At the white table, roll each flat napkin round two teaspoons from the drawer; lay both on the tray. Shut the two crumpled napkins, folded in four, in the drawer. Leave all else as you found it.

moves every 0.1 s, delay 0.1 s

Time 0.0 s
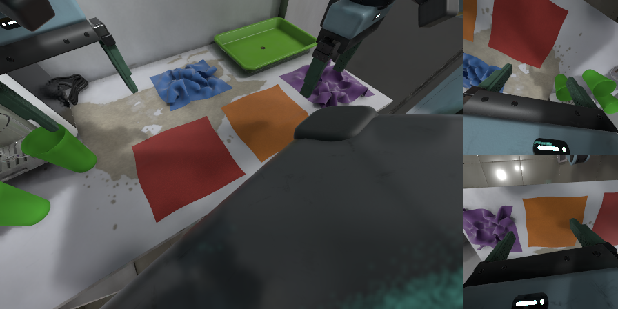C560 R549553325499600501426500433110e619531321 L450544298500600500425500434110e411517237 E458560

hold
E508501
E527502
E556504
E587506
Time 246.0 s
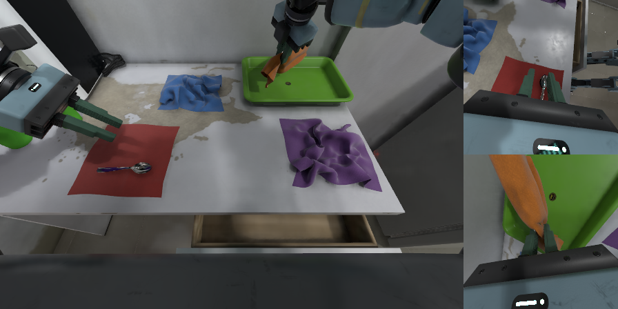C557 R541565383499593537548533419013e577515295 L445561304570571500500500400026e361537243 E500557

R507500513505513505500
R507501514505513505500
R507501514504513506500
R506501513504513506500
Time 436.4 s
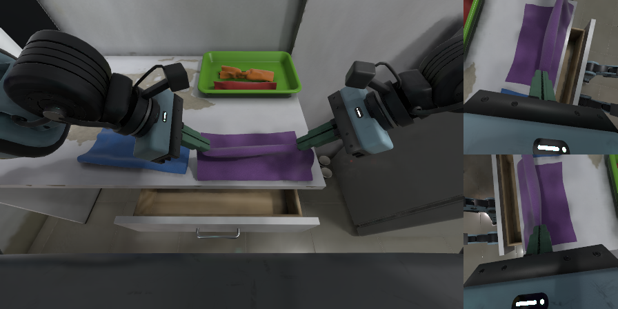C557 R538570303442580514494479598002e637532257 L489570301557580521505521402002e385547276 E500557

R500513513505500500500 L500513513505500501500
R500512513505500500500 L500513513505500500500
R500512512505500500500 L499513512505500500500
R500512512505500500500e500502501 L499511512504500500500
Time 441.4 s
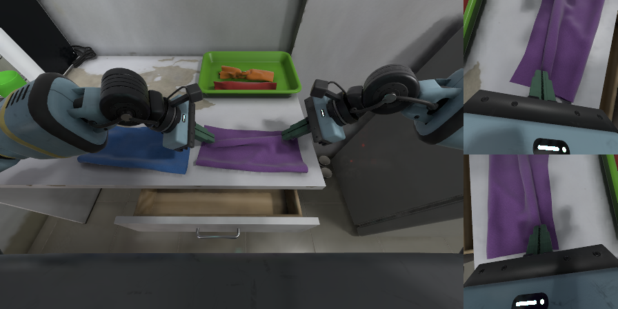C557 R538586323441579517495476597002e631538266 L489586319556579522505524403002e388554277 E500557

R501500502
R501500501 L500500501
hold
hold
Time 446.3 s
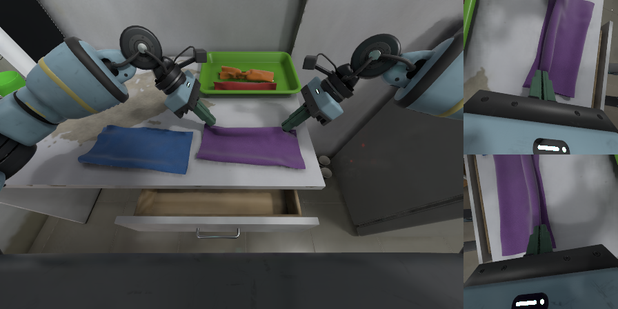C557 R539584328442582495504509600002e623537275 L490582330557581490496490401002e401552286 E500557

R501501502503501500500 L500503505504501500500
R501501502503501500500 L500503505503501500500
R500502502503501500500 L500505504503501500500
R500504501503501499500 L500506501503500500500
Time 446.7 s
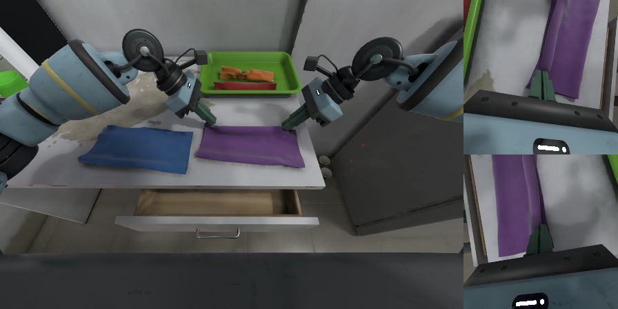C557 R539585329442582499505505600002e624538274 L490584332557582493495496400002e401553286 E500557

R500505498503500499500 L500507499503500500500
R500505497503500500500 L500507498
R500505497 L500506498501500500500
R500504498501500500500 L500504498501500500500
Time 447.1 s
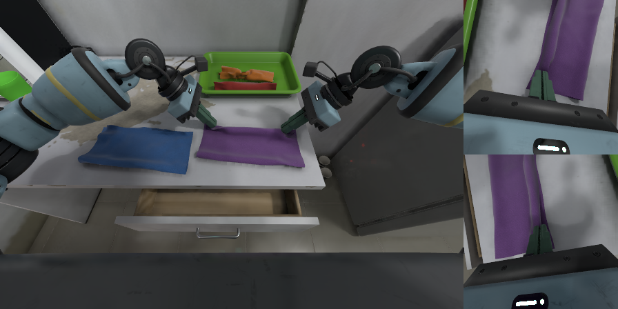C557 R539587328443582502505501600002e625538272 L490587332557582496495499400002e400554285 E500557

L500502499501500500500
hold
hold
R500500500500500500522 L500500500500500500522
hold
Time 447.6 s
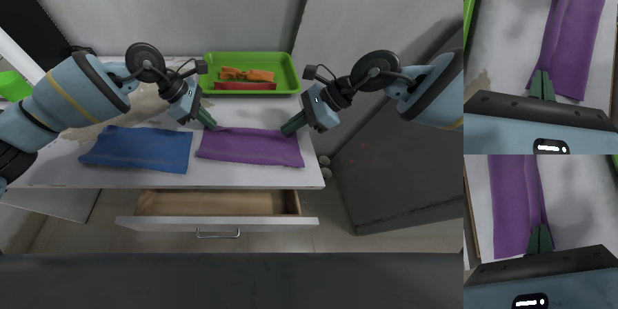C557 R539587327443582503505500600002e625538272 L490587332557582497495499400002e399555285 E500557

hold
hold
hold
hold
R500496500 L500496500
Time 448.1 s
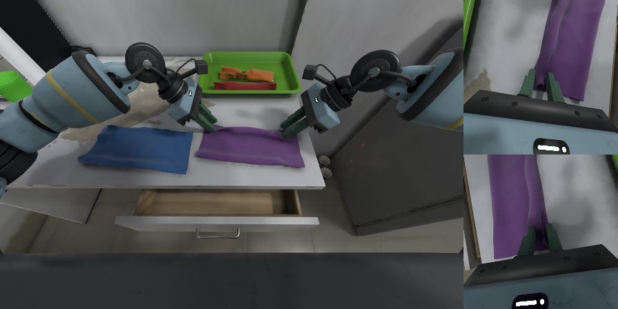C557 R539587327443582503505500600024e625538272 L490587332557582497495500400024e399555285 E500557

R500492500 L500492500
R501487500 L500486500
R501483500 L499483500e499489503
R501481500501500500500e501490499 L499481500
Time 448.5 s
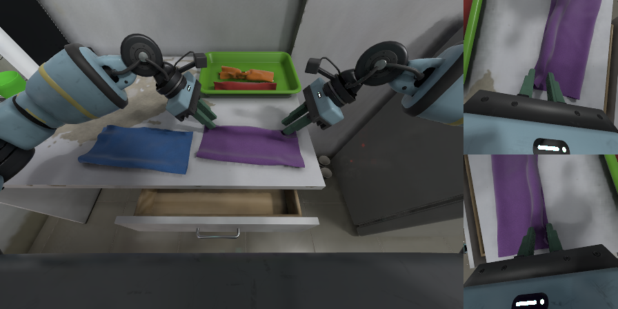C557 R539582327443582503505500600024e626536272 L490582331557582497495500400024e399551285 E500557

R500481501 L499482501
R500485501 L500485501
R501491500 L500491500
L500495500
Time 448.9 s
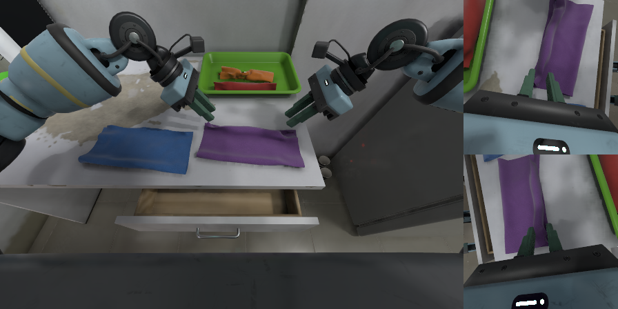C557 R539575328443582504505499600024e626533272 L489576332557582497495500400024e399548286 E500557

R500499500
hold
hold
B499502500
B494508500
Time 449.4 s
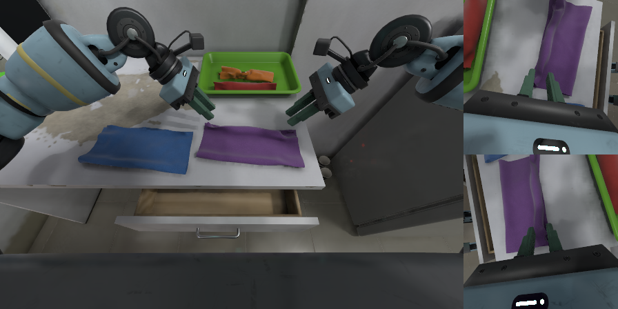C557 R539575328443582504505499600024e626533272 L489575332557582497495499400024e399548286 E500557

B488515500
L498499499501500499500 B483522499
B480528499
L499500499500500500500 B478531499
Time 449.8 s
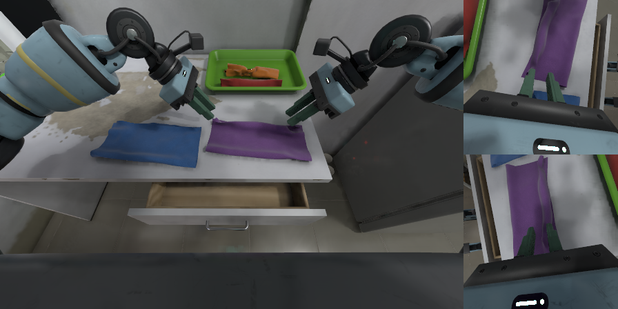C557 R539575328443582504505499600024e626533272 L489575332557582497495500400024e399548286 E500557

B477530500
L500500500 B479528500
B482524499
B487517499
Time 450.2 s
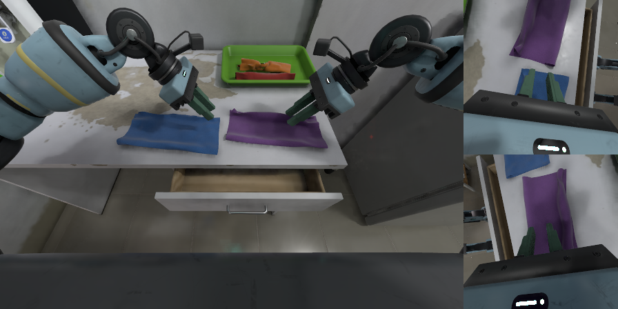C557 R539575328443582504505499600024e626534272 L489575332557582497495500400024e399548286 E500557

B493509500
hold
hold
hold
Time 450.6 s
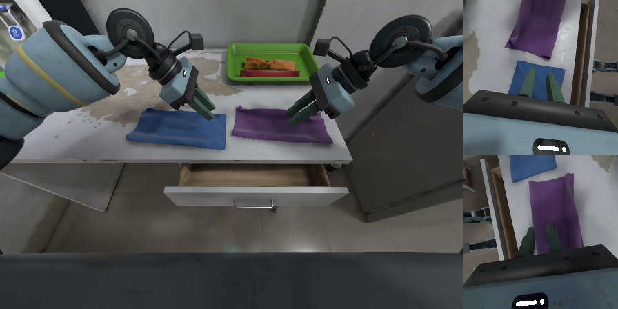C557 R539575328443582504505499600024e626533272 L489575332557582497495500400024e399548286 E500557

hold
hold
hold
L503501497500500501497
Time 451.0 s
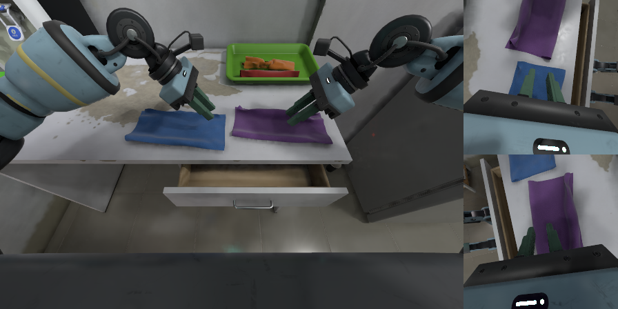C557 R539575328443582504505499600024e626533272 L489575332557582497495500400024e399548286 E500557

L507501493500500502500
L511502488500499503497
L515503484500499504500
L518504482500499505497
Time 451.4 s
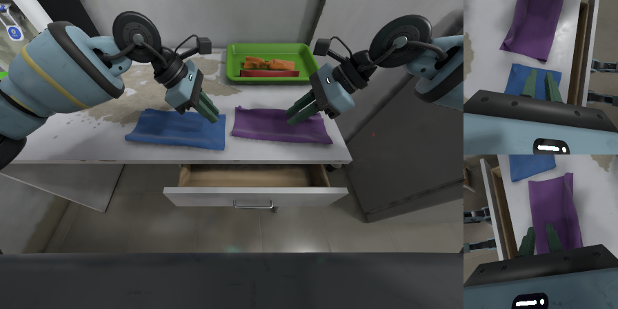C557 R539575328443582504505499600024e626533272 L494576327554584497496500400018e401547287 E500557

L519504481500499506500
L520504479500499506497
L520504479500499506500
L520504479500499506497
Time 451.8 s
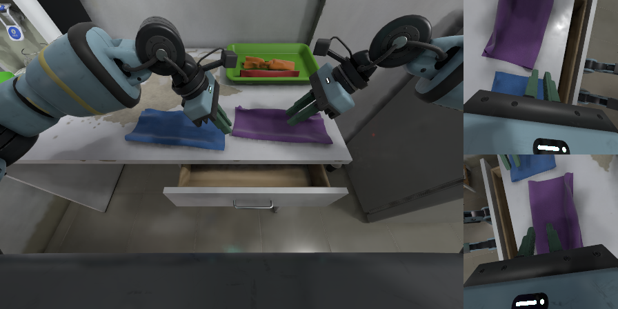C557 R539575328443582504505499600024e626533272 L503578318546589498497499400012e407545290 E500557

L520504479501499506500
L520504479500499506497
L519503479500499505500
L519504479500499505500
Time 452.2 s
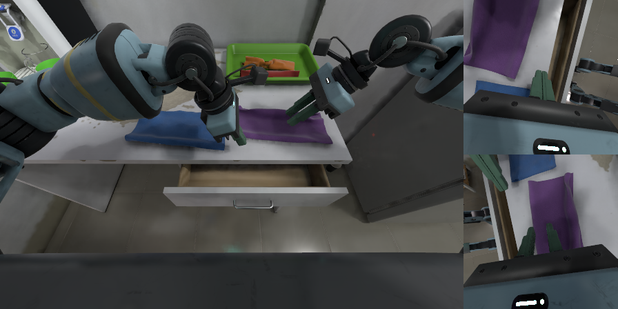C557 R539575328443582504505499600024e626533272 L511580308538593500499500400000e416543294 E500557

L519505480500499506500
L516510483500500505500
L511516487500500503500
L505520492
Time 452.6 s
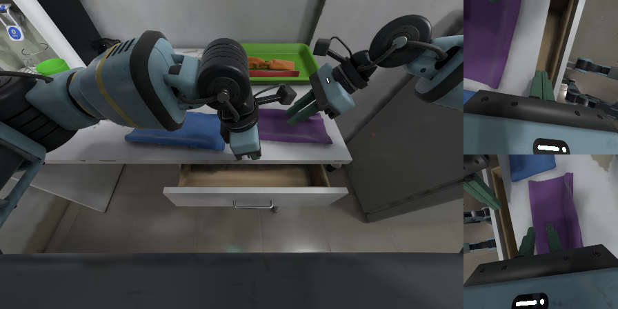C557 R539575328443582504505499600024e626533272 L518585301531595500500500400000e425544296 E500557

L501521496e499508499
L500518497
L499512498
L500506499
